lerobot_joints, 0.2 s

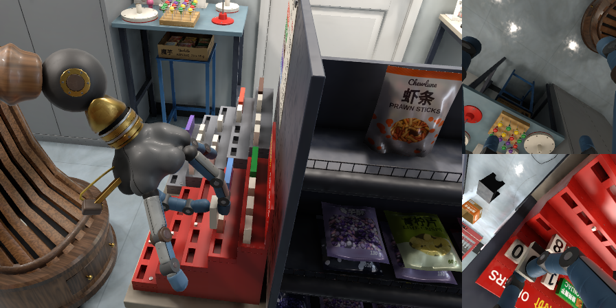R joints 54 89 -104 91 66 -44 -52, 890 -339 212, 59 12 -80, -19 98 0, 195, tips 0 -142 158, -10 0 161, 0 140 160, -31 1 184. L joints -9 100 80 117 -104 -94 -20, 426 612 404, 0 0 -100, 0 -100 0, 195, tips 0 110 179, 110 0 179, 0 -110 179, -110 0 179. Torso joints 383. Camera 1040 -727 665, -21 75 -62, 96 29 4
{"right_j1.pos": 54.2, "right_j2.pos": 88.7, "right_j3.pos": -103.9, "right_j4.pos": 91.0, "right_j5.pos": 65.9, "right_j6.pos": -44.1, "right_j7.pos": -52.1, "right_grip.pos": 100, "right_thumb_x.pos": 0.0, "right_thumb_y.pos": -141.5, "right_thumb_z.pos": 157.9, "right_index_x.pos": -9.6, "right_index_y.pos": 0.1, "right_index_z.pos": 160.8, "right_middle_x.pos": 0.0, "right_middle_y.pos": 140.3, "right_middle_z.pos": 160.4, "right_ring_x.pos": -31.3, "right_ring_y.pos": 0.6, "right_ring_z.pos": 183.5, "left_j1.pos": -8.9, "left_j2.pos": 100.2, "left_j3.pos": 79.7, "left_j4.pos": 117.1, "left_j5.pos": -103.6, "left_j6.pos": -94.4, "left_j7.pos": -19.6, "left_grip.pos": 100, "left_thumb_x.pos": 0.0, "left_thumb_y.pos": 109.8, "left_thumb_z.pos": 178.8, "left_index_x.pos": 109.8, "left_index_y.pos": 0.0, "left_index_z.pos": 178.8, "left_middle_x.pos": 0.0, "left_middle_y.pos": -109.8, "left_middle_z.pos": 178.8, "left_ring_x.pos": -109.9, "left_ring_y.pos": 0.0, "left_ring_z.pos": 178.8, "t1.pos": 383.4}

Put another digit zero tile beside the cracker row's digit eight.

{"right_j1.pos": 53.7, "right_j2.pos": 87.2, "right_j3.pos": -105.1, "right_j4.pos": 88.2, "right_j5.pos": 65.6, "right_j6.pos": -42.2, "right_j7.pos": -53.8, "right_grip.pos": 100, "right_thumb_x.pos": 0.0, "right_thumb_y.pos": -141.7, "right_thumb_z.pos": 157.6, "right_index_x.pos": -10.5, "right_index_y.pos": 0.0, "right_index_z.pos": 159.9, "right_middle_x.pos": 0.0, "right_middle_y.pos": 140.0, "right_middle_z.pos": 160.7, "right_ring_x.pos": -28.2, "right_ring_y.pos": 0.9, "right_ring_z.pos": 182.6, "left_j1.pos": -8.9, "left_j2.pos": 100.4, "left_j3.pos": 79.5, "left_j4.pos": 117.0, "left_j5.pos": -103.9, "left_j6.pos": -94.6, "left_j7.pos": -19.6, "left_grip.pos": 100, "left_thumb_x.pos": 0.0, "left_thumb_y.pos": 109.8, "left_thumb_z.pos": 178.8, "left_index_x.pos": 109.9, "left_index_y.pos": 0.0, "left_index_z.pos": 178.8, "left_middle_x.pos": 0.0, "left_middle_y.pos": -109.9, "left_middle_z.pos": 178.8, "left_ring_x.pos": -109.9, "left_ring_y.pos": 0.0, "left_ring_z.pos": 178.8, "t1.pos": 380.1}
